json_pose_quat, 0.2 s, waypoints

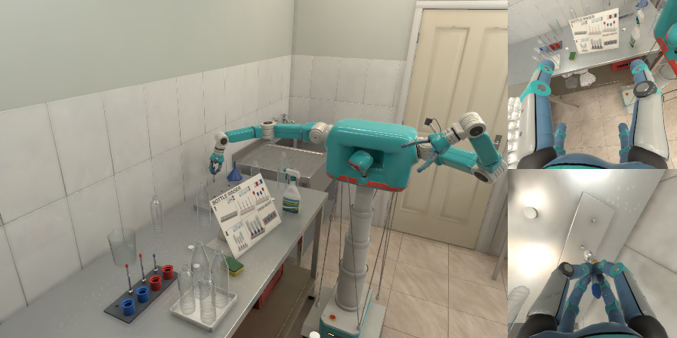R 249 -829 209, 11 -20 -97, -35 -93 15, 2, tips 0 -8 122, 8 0 121, 0 7 122, -8 0 121. L 456 227 577, 7 -74 -67, -86 -39 34, 126, tips 0 73 123, 73 0 123, 0 -73 123, -73 0 123. Base. Camera 1844 271 1041, -82 -43 -39, -47 88 1
{"right": {"position": [0.249, -0.829, 0.209], "rotation": [0.088, 0.979, -0.170, 0.074], "gripper": 0.002, "thumb": [0.000, -0.008, 0.122], "index": [0.008, 0.000, 0.121], "middle": [0.000, 0.007, 0.122], "ring": [-0.008, 0.000, 0.121]}, "left": {"position": [0.456, 0.227, 0.577], "rotation": [0.338, 0.801, -0.437, 0.229], "gripper": 0.126, "thumb": [0.000, 0.073, 0.123], "index": [0.073, 0.000, 0.123], "middle": [0.000, -0.073, 0.123], "ring": [-0.073, 0.000, 0.123]}, "base": [0.000, 0.000, 0.000]}

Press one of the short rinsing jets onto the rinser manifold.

{"right": {"position": [0.227, -0.840, 0.165], "rotation": [0.086, 0.978, -0.175, 0.071], "gripper": 0.000, "thumb": [0.000, 0.011, 0.108], "index": [-0.017, -0.002, 0.102], "middle": [-0.001, -0.020, 0.101], "ring": [0.017, -0.002, 0.101]}, "left": {"rotation": [0.338, 0.801, -0.437, 0.230]}}
